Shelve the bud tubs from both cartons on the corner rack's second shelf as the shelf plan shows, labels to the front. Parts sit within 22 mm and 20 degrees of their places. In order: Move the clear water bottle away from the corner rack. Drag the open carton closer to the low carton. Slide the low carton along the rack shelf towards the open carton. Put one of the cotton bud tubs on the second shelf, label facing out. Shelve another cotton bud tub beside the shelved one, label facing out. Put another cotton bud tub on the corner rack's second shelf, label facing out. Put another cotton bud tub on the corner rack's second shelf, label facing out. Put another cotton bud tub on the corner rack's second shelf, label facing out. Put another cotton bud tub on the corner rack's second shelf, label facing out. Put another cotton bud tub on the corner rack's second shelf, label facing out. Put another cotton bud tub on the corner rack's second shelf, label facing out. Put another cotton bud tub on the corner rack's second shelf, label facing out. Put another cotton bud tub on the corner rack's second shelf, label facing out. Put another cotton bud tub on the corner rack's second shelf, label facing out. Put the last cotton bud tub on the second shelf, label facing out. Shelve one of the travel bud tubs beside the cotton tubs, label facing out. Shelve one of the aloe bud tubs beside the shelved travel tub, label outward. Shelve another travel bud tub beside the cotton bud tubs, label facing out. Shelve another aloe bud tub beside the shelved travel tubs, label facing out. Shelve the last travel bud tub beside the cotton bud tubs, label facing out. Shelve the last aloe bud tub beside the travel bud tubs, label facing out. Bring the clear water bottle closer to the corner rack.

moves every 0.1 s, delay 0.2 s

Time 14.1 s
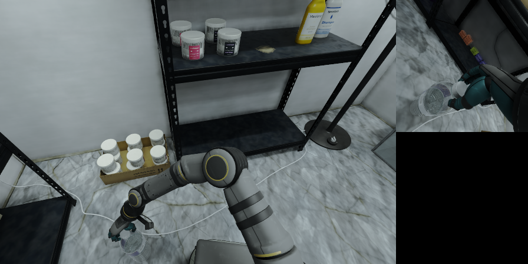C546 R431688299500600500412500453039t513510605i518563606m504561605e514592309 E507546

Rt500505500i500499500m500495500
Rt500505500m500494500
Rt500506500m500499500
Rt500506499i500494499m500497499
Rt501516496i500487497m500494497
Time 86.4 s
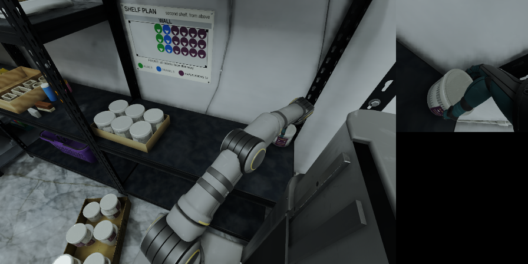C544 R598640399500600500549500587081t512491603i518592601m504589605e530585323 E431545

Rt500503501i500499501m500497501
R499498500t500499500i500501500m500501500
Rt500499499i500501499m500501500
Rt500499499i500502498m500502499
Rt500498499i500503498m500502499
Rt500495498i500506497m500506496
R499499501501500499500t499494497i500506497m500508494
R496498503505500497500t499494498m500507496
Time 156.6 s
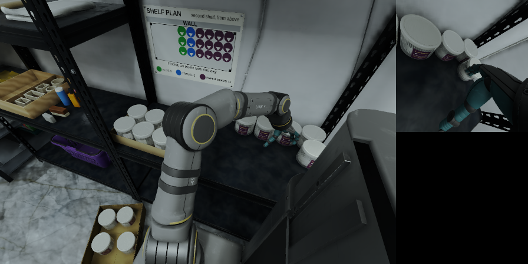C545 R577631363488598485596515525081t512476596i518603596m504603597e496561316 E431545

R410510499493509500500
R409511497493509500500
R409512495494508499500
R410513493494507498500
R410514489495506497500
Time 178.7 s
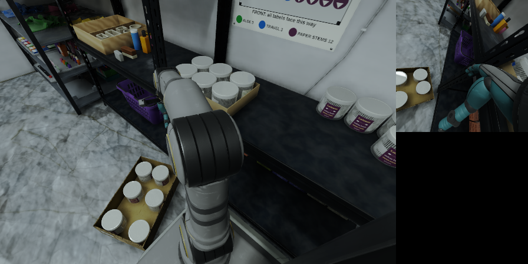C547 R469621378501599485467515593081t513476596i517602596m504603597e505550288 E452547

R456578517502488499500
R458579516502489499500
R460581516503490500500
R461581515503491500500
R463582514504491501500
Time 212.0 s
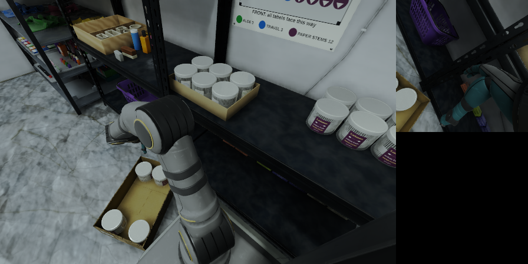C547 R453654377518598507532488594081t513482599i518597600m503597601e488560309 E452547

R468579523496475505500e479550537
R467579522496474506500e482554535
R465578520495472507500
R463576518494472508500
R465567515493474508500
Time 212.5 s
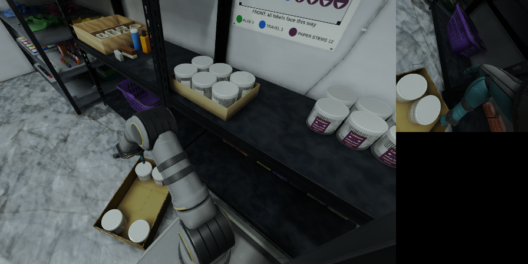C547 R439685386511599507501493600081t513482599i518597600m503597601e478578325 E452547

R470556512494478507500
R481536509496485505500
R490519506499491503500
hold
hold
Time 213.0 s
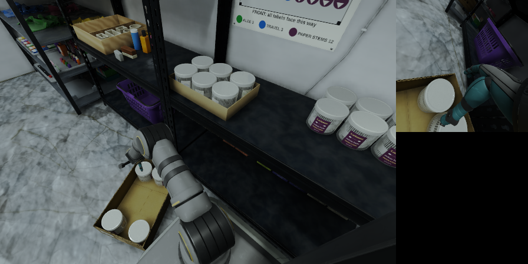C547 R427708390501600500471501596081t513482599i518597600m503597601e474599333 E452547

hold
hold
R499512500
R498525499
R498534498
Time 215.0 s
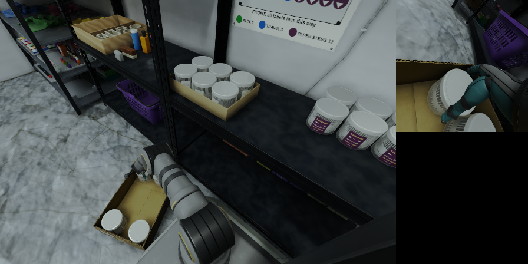C547 R425730390500600500469500595081t512486602i518595601m503592605e472621334 E452547

hold
Rt501508502
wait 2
R501495499
R501487499t500508503i500492503m500497501
R501473499t500509503i500491503
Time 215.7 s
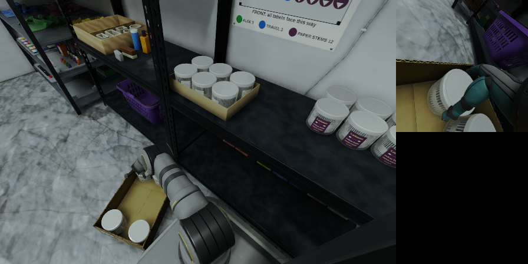C547 R425730391500600501469499595081t513489602i518594602m503591605e472621334 E452547

R500460500t500511503m501496501
R500446500
R500439500t500514503i499492503m501495500
R500440499t500515503i499491503
R500449499t500515503i499489503m500494500
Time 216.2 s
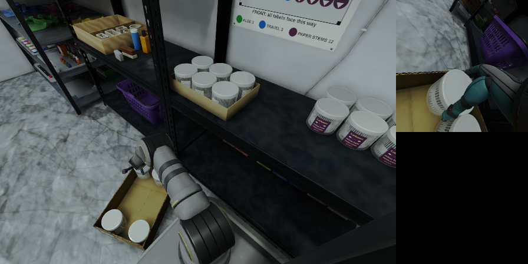C547 R425717390500600500469500595081t513488603i518592602m503591605e472611334 E452547

R500466499t500516504i499488504
R501482500
R501493500
hold
Rt500515501i500489502m500492501
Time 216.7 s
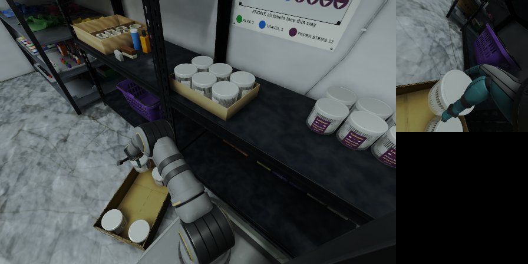C547 R425702390500600500469500595081t513493604i518589604m503589605e475595332 E452547

hold
Rt500492498i500500499m500495500
Rt500489497i500503498m500495499
Rt500491498m500495500
Rt500498499i500498499m500495500
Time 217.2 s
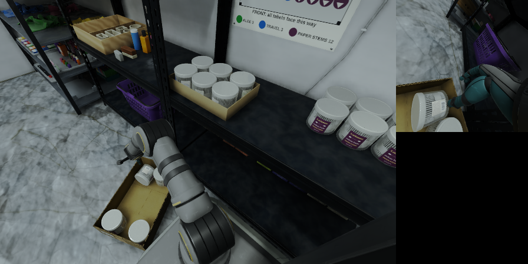C547 R425701390500600500469500595059t513506606i517577606m503579605e475595332 E452547

Rt500503500i500495500m500495501
Rt500504500i500495500m500495500
Ri500494500m500495500
Rt500503500i500495500m500495500
Rt500503500i500495500m500495500
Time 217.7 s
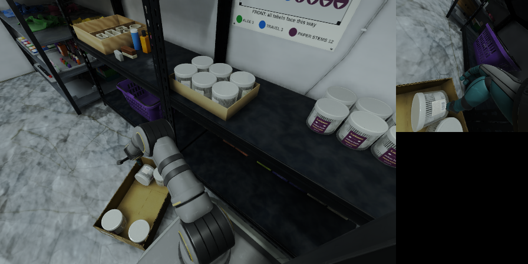C547 R425701390500600500469500595056t513504605i517574605m503571605e475595332 E452547

Rt500504500i500495500m500495500
Ri500495500m500495500
Rt500504500i500495500m500495500
Rt500504500i500495500m500495500
Rt500504500i500495500m500495500
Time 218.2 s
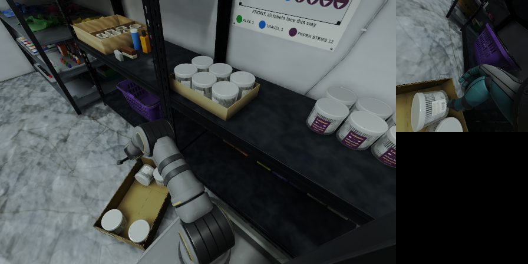C547 R425701390500600500469500595044t513508605i517566605m504564605e475595332 E452547

Rt500505500i500495500m500495500
Rt500505500i500495500m500495500
Rt500505500i500495500m500495500
Rt500505500i500495500m500495500
Rt500506500i500495500m500494500
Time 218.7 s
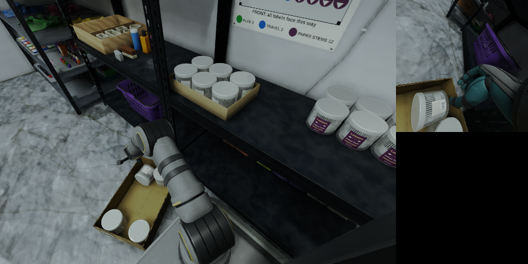C547 R425701390500600500469500595030t513515605i517558605m504556605e475595332 E452547

Rt500506500i500495500m500494500
Rt500506500i500495500m500494500
Rt500506500i500495500m500494500
Rt500506500i500495500m500494500
Rt500506500i500495500
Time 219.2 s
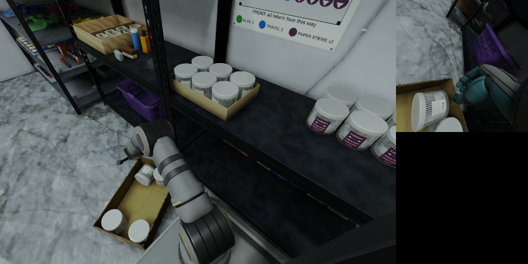C547 R425701390500600500469500595014t513523605i517551605m504547606e475595332 E452547

Rt500506500i500494500
Rt500502499i500498500m500505499
Rt500495499i500509499m500512499
Rt499488500i500516500m500513500
Rt500484500i500520500m500518500
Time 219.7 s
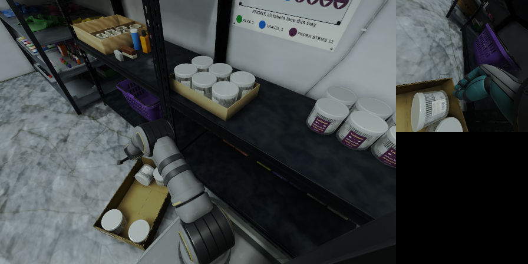C547 R425701390500600500469500595002t513530604i517544606m504545605e475595332 E452547

Rt500482500i500520500m500519500
Rt500482500i500519500m500519500
Rt500481500i500518500m500519500
Rt500481499i500516499m500519500
Rt500482496i500517496m500519498
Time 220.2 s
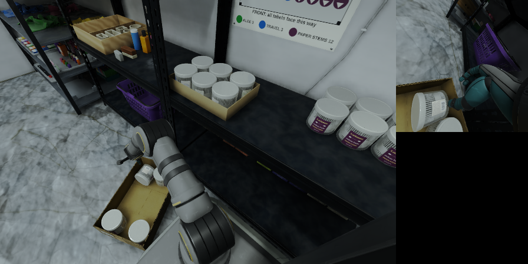C547 R425701390500600500469500595054t513506605i517574606m503572605e475595332 E452547

Rt500485494i500514494m500516495
hold
hold
Rt501498499
Rt500499500i500501500
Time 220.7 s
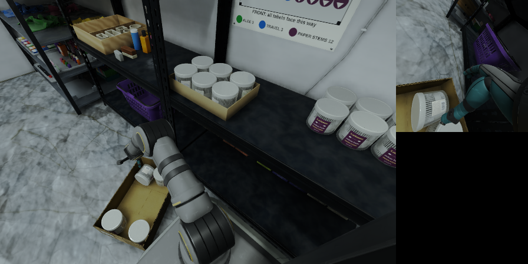C547 R425701390500600500469500595081t513483600i518595600m503597601e475595332 E452547

hold
hold
R499500499m500500501
R488503487504496495500
R475507470510491489500
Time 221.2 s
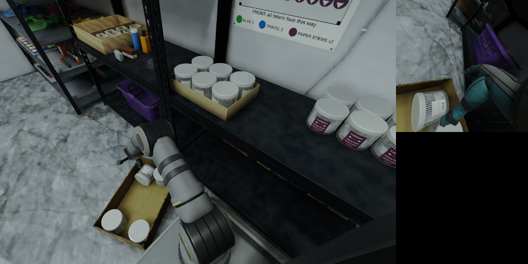C547 R425701390500600500469500595081t513482599i518597600m503597601e475595332 E452547

R464513453518486483500
R462519442525483480500
R470526438529481481500
R481531438532479484500
R500534444531475489500
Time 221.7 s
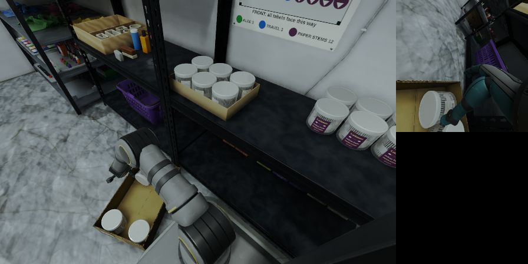C547 R416706377516597520455489589081t513482599i518596600m503598602e465598326 E452547

R516535451529471493500
R530526466524468495500
R537514481519466495500
R531504493512473495500
hold
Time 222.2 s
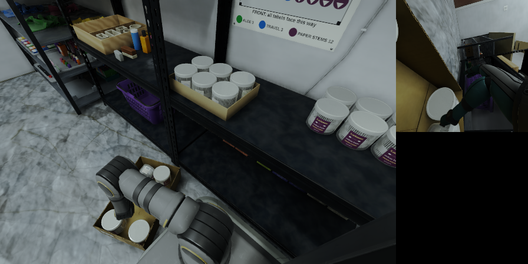C547 R419717359513578561425467558081t513482599i518596600m503597602e451611312 E452547

hold
hold
hold
hold
R499508510501502500500
R498516520501504500500
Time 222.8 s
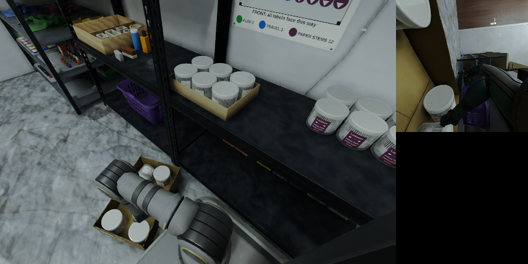C547 R425718358503572569415466540081t513482599i518596600m503597602e450613311 E452547

R498524528500505500500
R499526529500505500500
R501526528
R502525525
R502521521
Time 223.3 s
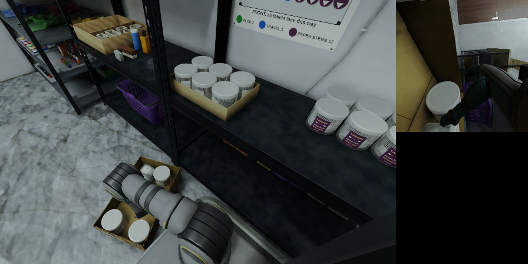C547 R424725366507572569417466544081t513482599i518596600m503597602e452620313 E452547

R501517516
R501513513
R501511512
R502510511
R502510510
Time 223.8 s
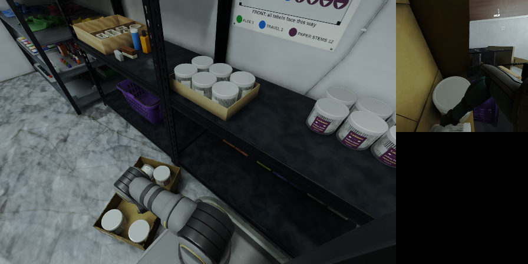C547 R425732374508572569417466544081t513482599i518596600m503597602e455629315 E452547

R501510510
R501510509
R500507507
hold
hold
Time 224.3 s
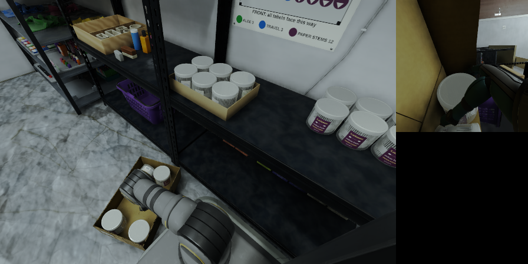C547 R425736378508572569417466544081t513482599i518596600m503597602e457634316 E452547

Rt500503502i500499501m500496502
Rt500505503m500494503
Rm500494503
Rt500508503m500494502
Rt500504501i500495502m500499500
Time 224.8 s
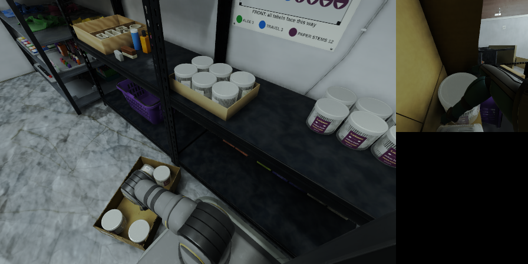C547 R425737378507572569417466544081t513485601i518597600m503593604e458636316 E452547

Rt500510503i500490504m500497500
Rt500516504i500486505m500494501
Rt500520504i500485504m500492501
Rm500492501
hold
Rm501492501
Ri499489504
hold
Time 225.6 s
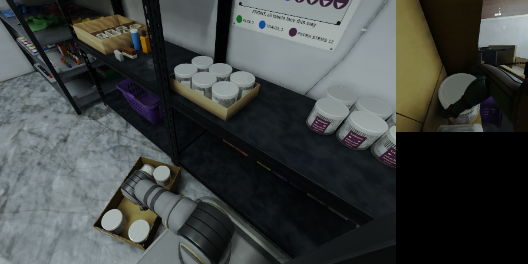C547 R425737378507572569417466544081t513491603i518592602m503591604e458636316 E452547

hold
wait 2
R501495500
R501488500
R500476501
R500466501
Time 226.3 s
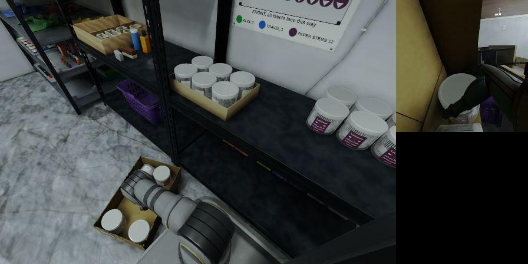C547 R425736378508572569417466544081t513491603i518593602m503591604e458635317 E452547

R499457501
R500451500
R500447500
R500446500
R500450500
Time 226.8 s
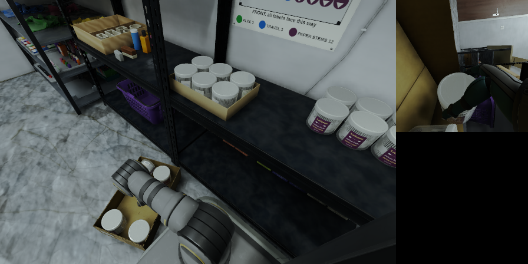C547 R425722378507572569417466544081t513490603i518593602m504591604e455622317 E452547

R500458500
R500472500
R500484500
hold
hold
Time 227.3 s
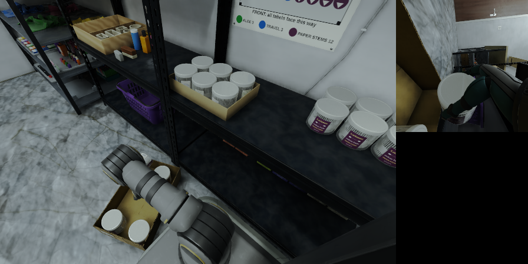C547 R425706378507572569417466544081t513490603i518593602m504591604e455604317 E452547

R500499500
hold
R502499504499507502500i499488503m500491501
R506497512497518506500
R508491520495530509500
R510484524494536511500
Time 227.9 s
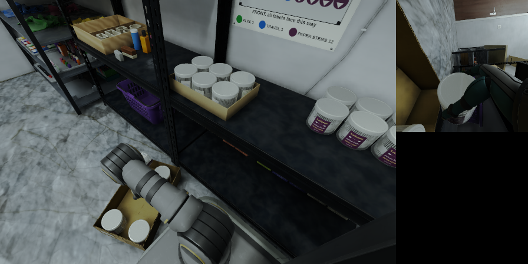C547 R425704379509572568419466547081t513490603i518592602m504591605e455603316 E452547

R508473524493537511500
R506463522491535510500
R505452519489532510500
R505442515488529510500
R507433512486526510500
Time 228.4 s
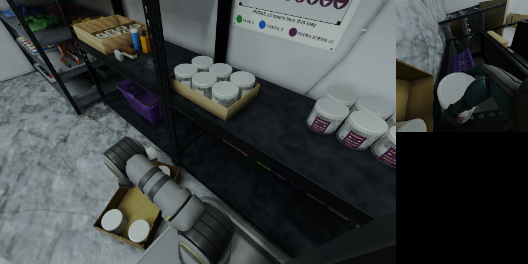C547 R429696387527580553454463581081t513490603i517592602m504590605e458599318 E452547

R510425509486524510500
R513419505485522511500
R518415501484520512500t499518503i500490503m499491501
R522414497484518513500
R527414494485516513500
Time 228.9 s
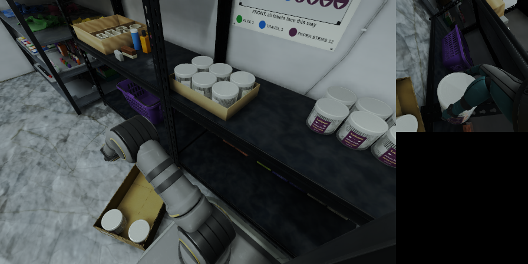C547 R433669391529592527490475596081t513490603i517592602m504590605e468580318 E452547

R532415491486514513500
R536416489487512513500
R541419486488511513500
R546422484489511512500
R550425482490510512500
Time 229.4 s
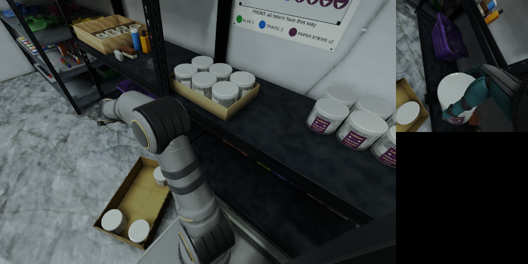C547 R444636387514599503512495599081t513490603i517592602m503590605e486561311 E452547

R554428481491510512500
R558432479492509512500
R562436478493509512500
R566440477494509512500
R569443477496509512500
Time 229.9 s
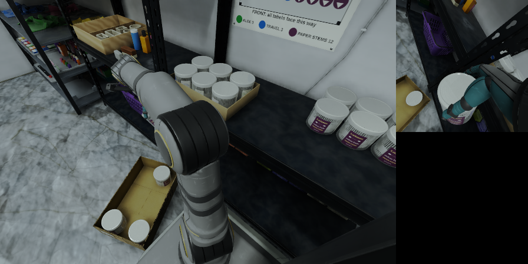C547 R463607380497599490525510596081t513490603i517592602m503590605e501551294 E452547

R573448476497509512500
R576452476499509512500
R578457476500509512500
R580461476502510511500
R582467477504510511500t499517503i501491503m500490502
